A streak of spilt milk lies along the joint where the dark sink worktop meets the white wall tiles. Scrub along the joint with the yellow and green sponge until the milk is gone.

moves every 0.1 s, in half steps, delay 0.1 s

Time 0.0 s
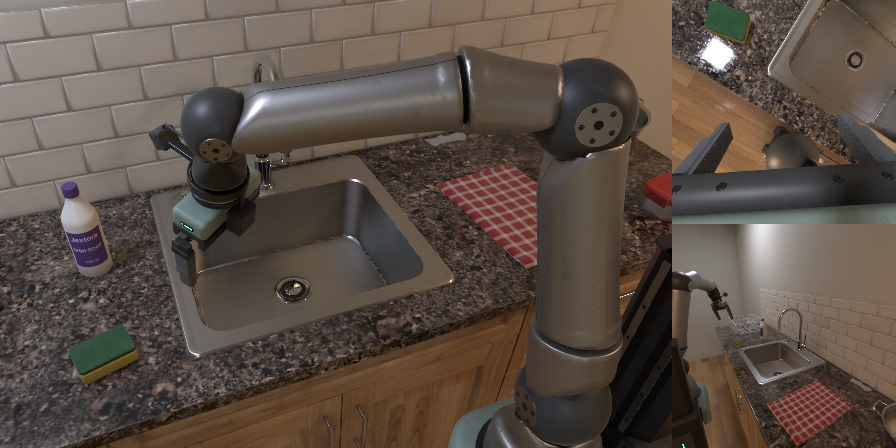C540 R462630390485596525551486585110e561567372

hold
R496504501497510503500
R491510503491526510500
R485516506484544516500
R479522506479562520500
R475524506476572522500
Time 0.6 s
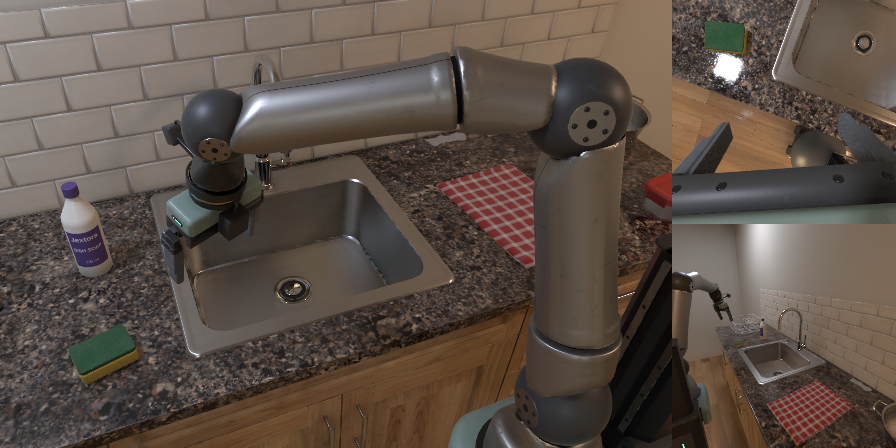C540 R459634391481596519577502564110e559568374

R474526508474574521500
R475526506470574520500
R474526508468576519500
R476524509469576517500
R477524507468576515500e487508519
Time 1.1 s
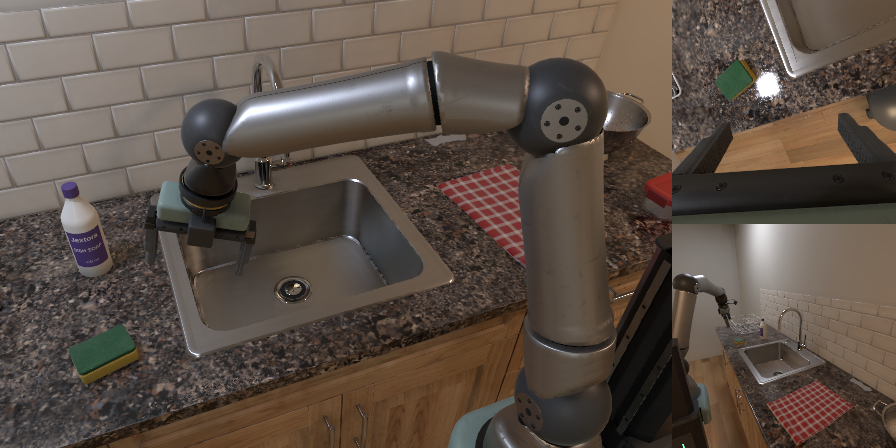C540 R451642393473596507595528485110e556569377

R474526508467574512500
R473526510465574511500
R475524506463574511500
R475524506461574508500
R474526508463574505500
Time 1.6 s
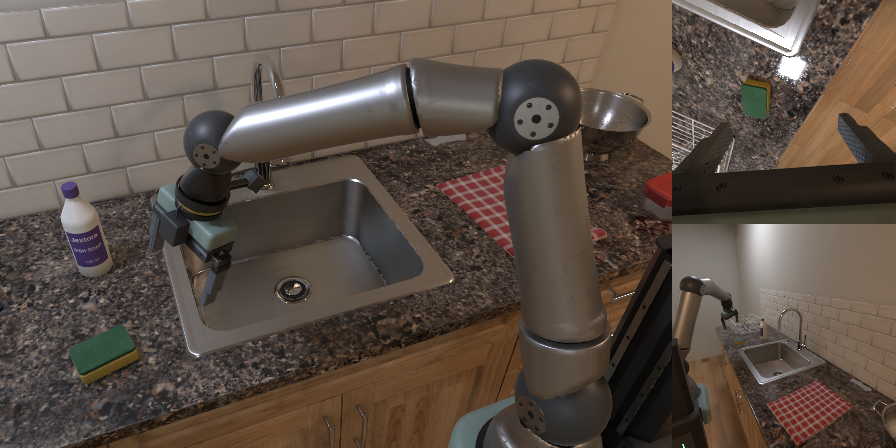C540 R444648395466594497561520424110e551572382

R474526508461572504500
R474524508459572503500
R476524509458572501500
R475524506456570498500e482514522
R475524506454570498500e482516523
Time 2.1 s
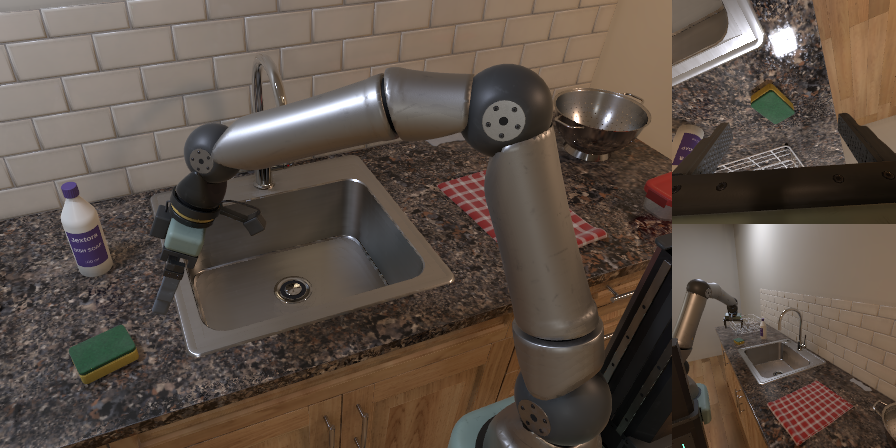C540 R437656398458590485489479403110e546575387

R473524510455570496500e481516519
R475524506454568493500
R476524509452568493500
R476524509451566490500
R474524508451564488500
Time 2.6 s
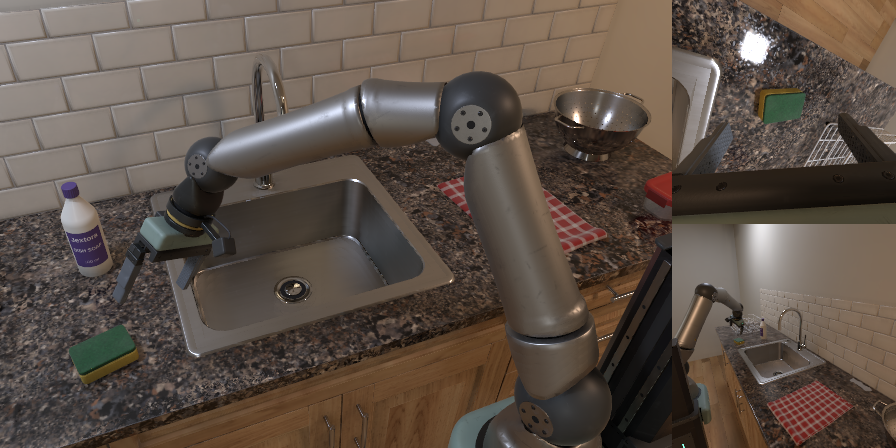C540 R430662400452584475438448442110e540580392

R474524508449564488500
R474524508447564487500
R476524509448562485500
R477524507447560482500
R475522506446560480500
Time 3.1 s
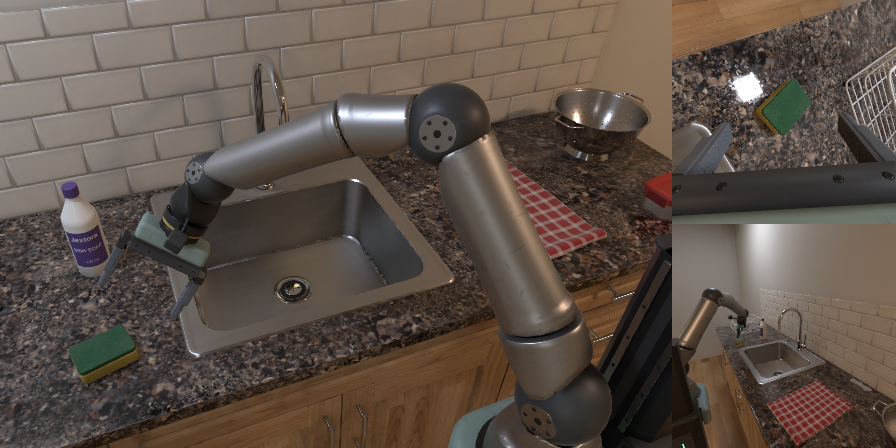C540 R422669402445576465416451525110e533586396

R476524509446558480500
R476524509446556478500e478528522
R478520510450550479500
R481518506456542481500
R486514504466530487500
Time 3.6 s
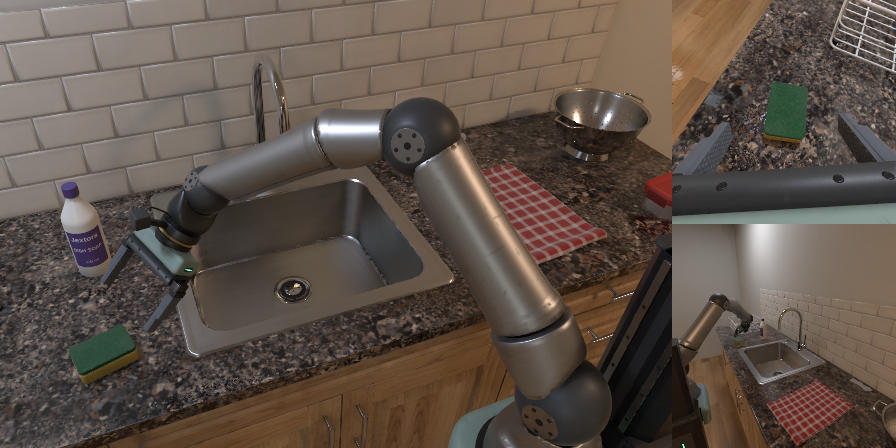C540 R416675404441569457435492576110e526593401

R491508503478520491500
R495504503487512494500
hold
hold
R498504499
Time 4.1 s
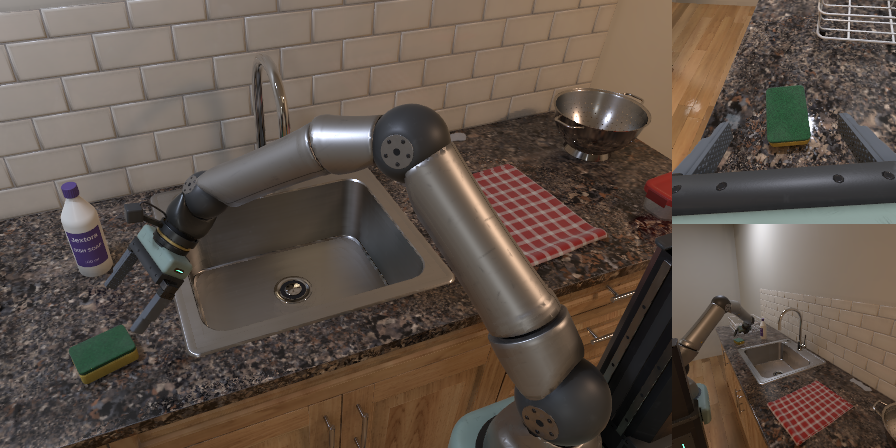C540 R415676405440567456441500581110e525594401

R484520491
R471538480
R462554475
R462560475
R469560479
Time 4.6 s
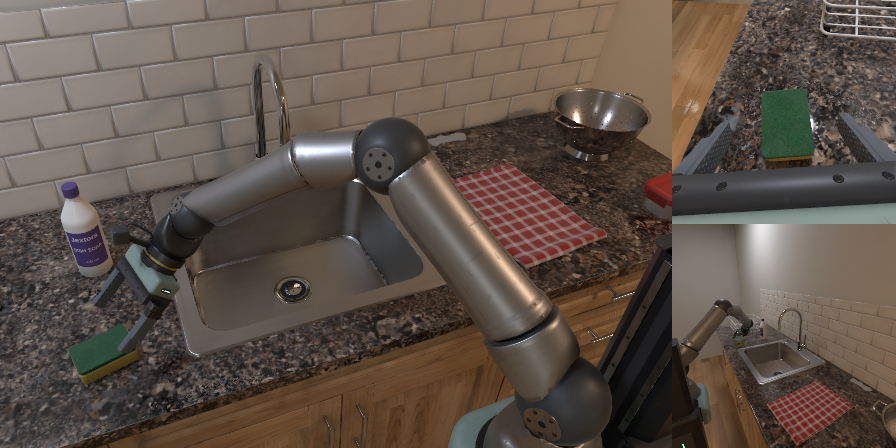C540 R408687400441567456440500580110e517602402

R480552485
R489538490
R494524494
R497512497
hold
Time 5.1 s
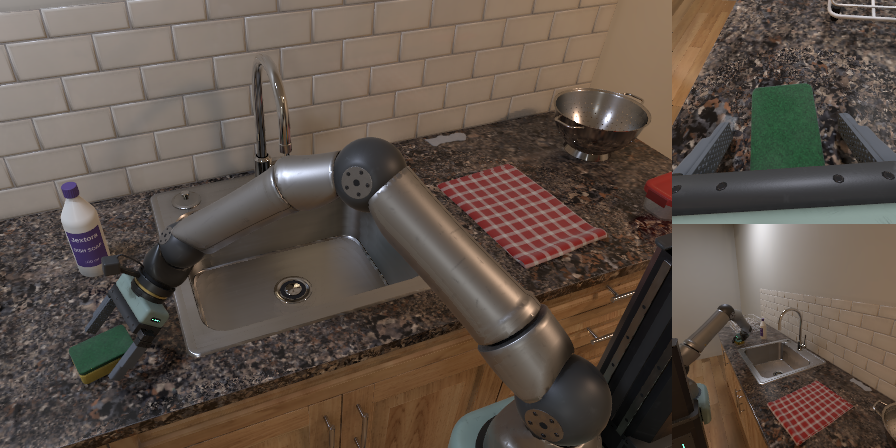C540 R404697397441567456441500580110e513608404

hold
hold
R500500500500500500460
R500500500500500500460
R500500500500500500460
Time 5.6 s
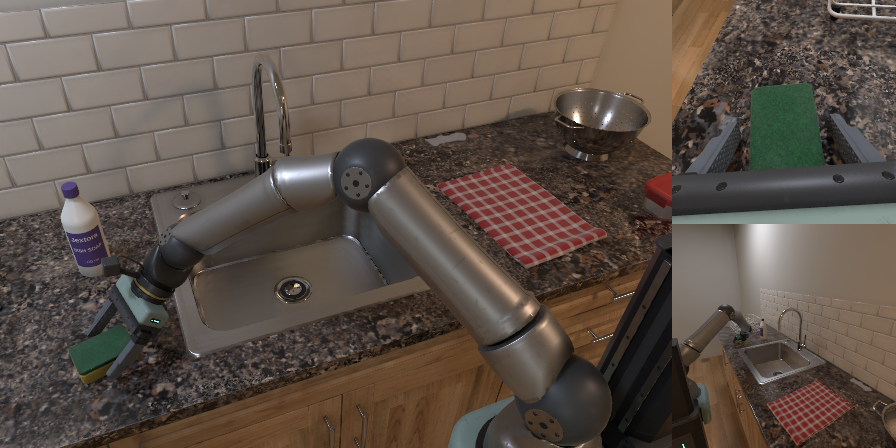C540 R404697397440567456441500580070e513608404

R500500500500500500460
R500500500500500500460
R500502500500500500490
R500506500500500500490
R500504500500500500490
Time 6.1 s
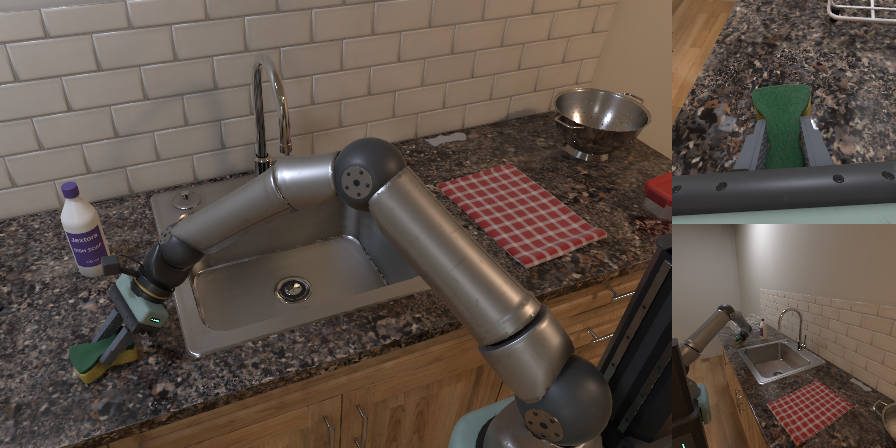C540 R404696397440567456441500580025e513608404

hold
R500506500
R504492501
R510466508
R527438515501504498508
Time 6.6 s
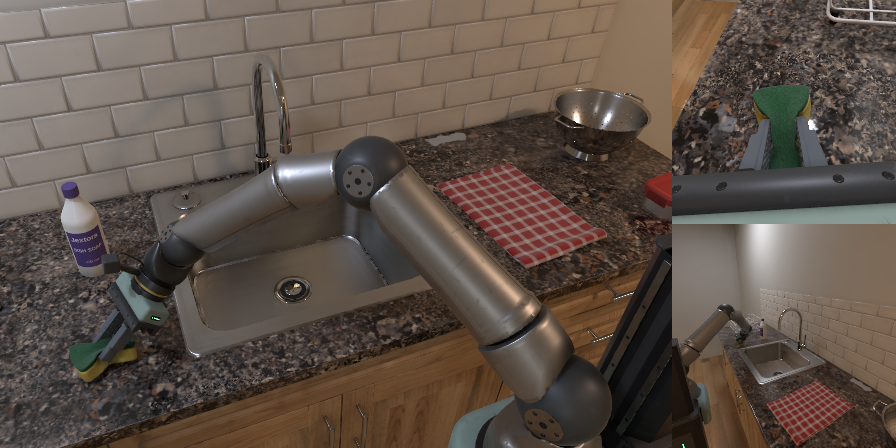C540 R405693398440567456441500581024e515606403

R549418525501512496500
R572422536503522492500
R595446544503532491500e583416471
R608470548503538492500
R612484550502542494500
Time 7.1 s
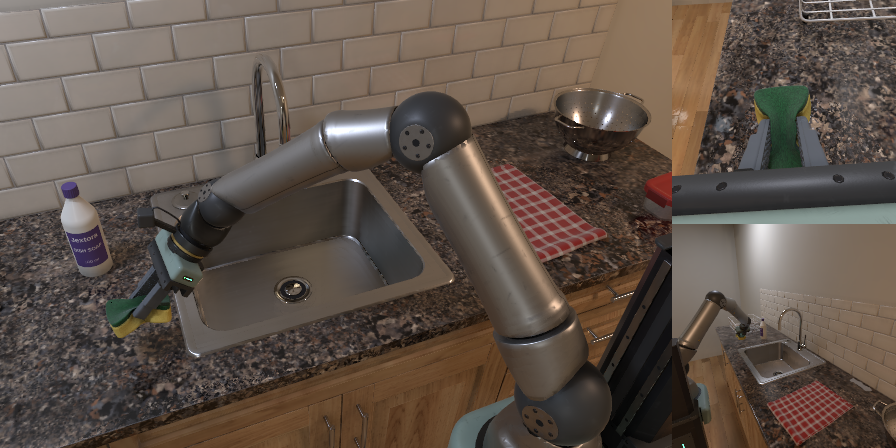C540 R430675410434571476466501594025e535584395

R604492543501542496500
R591494538501536498500
R570498531501528498500
R548498520500518500500
R526500511502510501500
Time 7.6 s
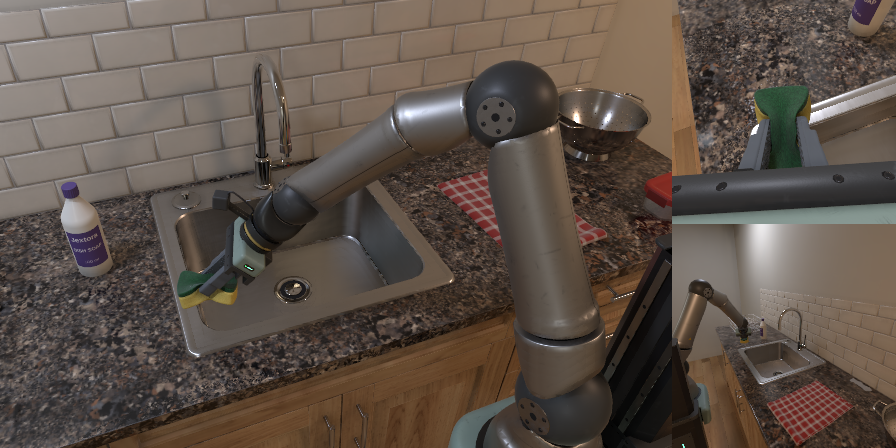C540 R449674417431572494492501600025e551574387

R511500506
hold
hold
B498500497
B493500487
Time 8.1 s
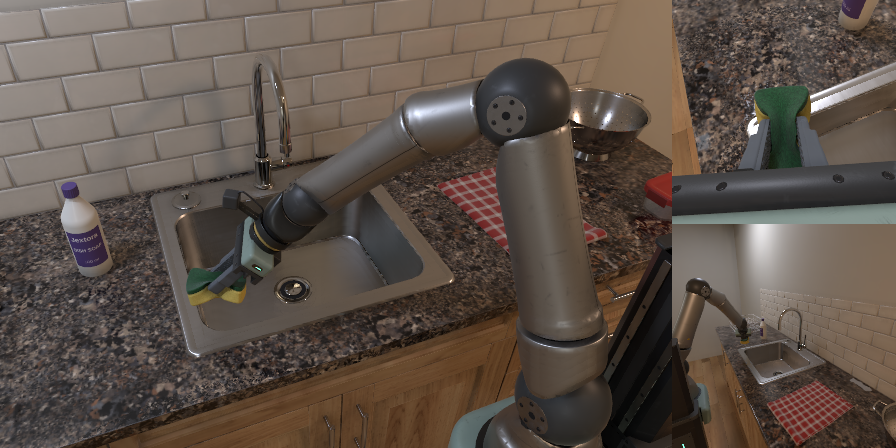C540 R452674419431572496494500600025e552573387

B487500473
B480500460
B473499449
B468497439
B465495432
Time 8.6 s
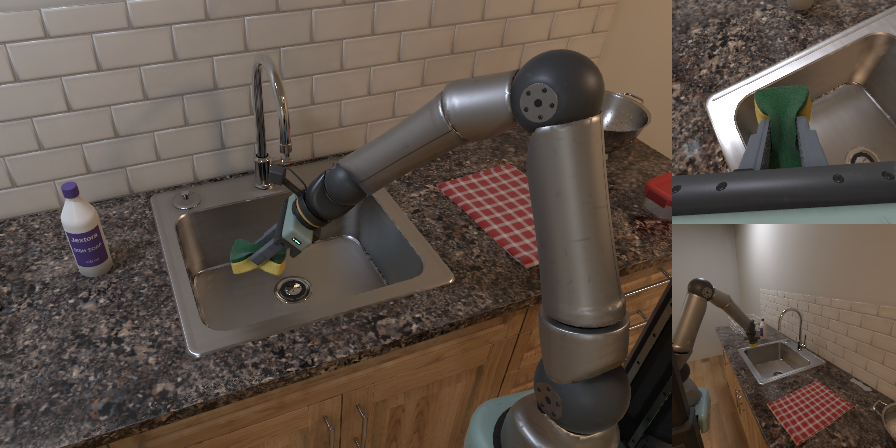C540 R479674449431572509513500599025e569573397

B464494429
B464492429
B465490430
B468489435
B473488443
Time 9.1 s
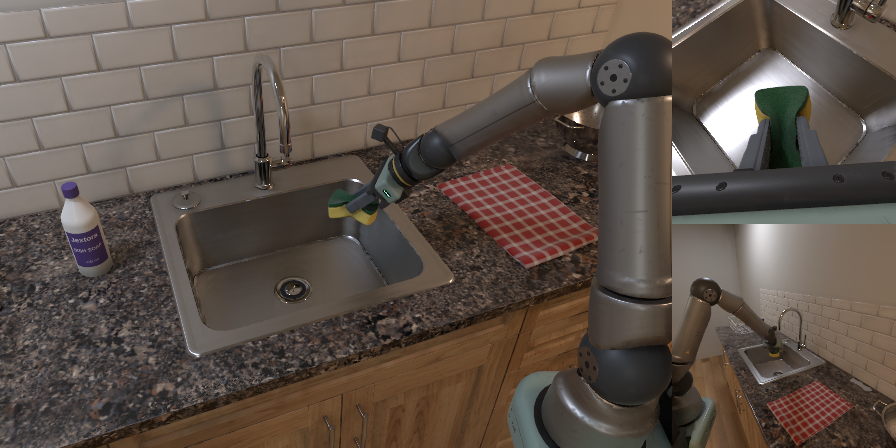C540 R520674482435572525536500593025e598573410

B478490453
B484492464
B491494477
hold
hold
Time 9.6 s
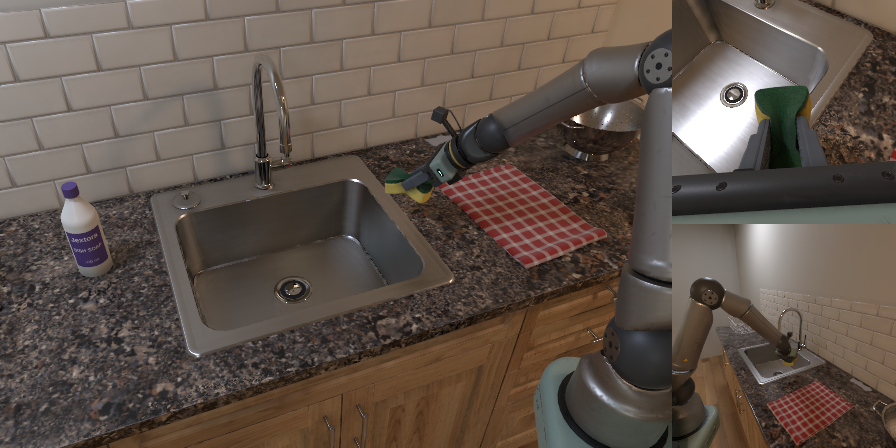C540 R542674496439572533547500588025e611573416

hold
hold
hold
hold
R508504528500508500500
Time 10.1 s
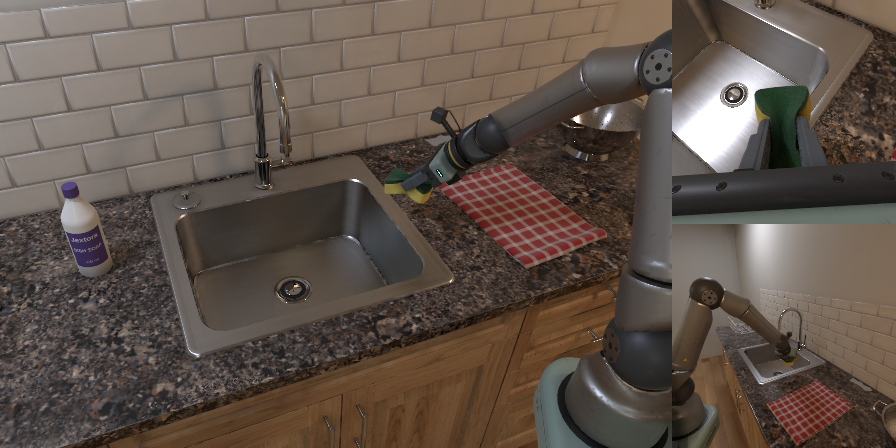C540 R542674496439572533548500588025e610573415

R518508561499516497500
R526512593499524497500
R533514616501530498500
R538514626501532498500
R538514628503534499500
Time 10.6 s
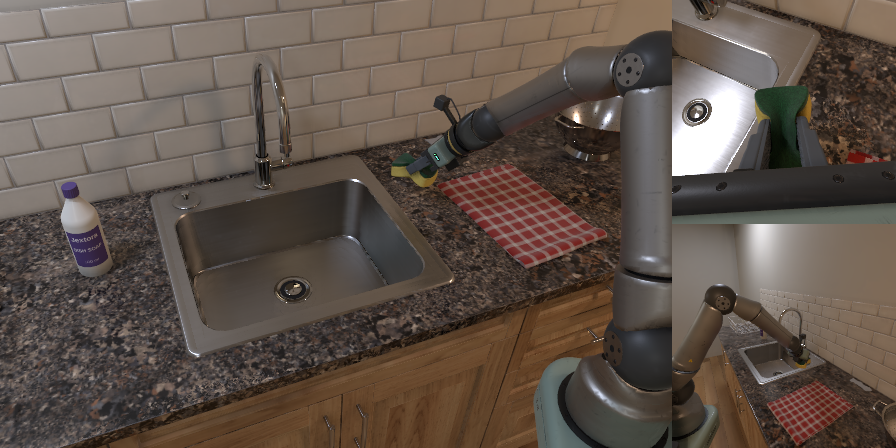C540 R550678525451574547568499573025e605580427

R538514628504536501500
R538514628506536502500
R538512628505534504500
R537512624507532504500
R533512610507528504500
